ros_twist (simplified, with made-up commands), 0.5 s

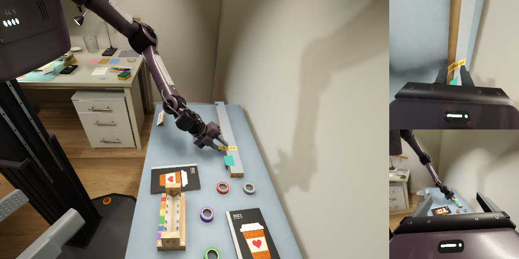R 364 -320 413, 27 96 -7, 92 -24 31, 110. L 587 214 43, 73 15 -67, 66 13 74, 30. Base. Camera 547 -402 628, -10 77 -63, 99 16 3

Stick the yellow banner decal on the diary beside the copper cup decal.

right_twist: {linear: {x: 0.000, y: 0.000, z: 0.000}, angular: {x: 0.00, y: 0.00, z: 0.00}}
right_gripper: {position: 0.110}
left_twist: {linear: {x: 0.000, y: 0.000, z: 0.000}, angular: {x: 0.00, y: 0.00, z: 0.00}}
left_gripper: {position: 0.000}
cmd_vel: {linear: {x: 0.000, y: 0.000}, angular: {z: 0.000}}
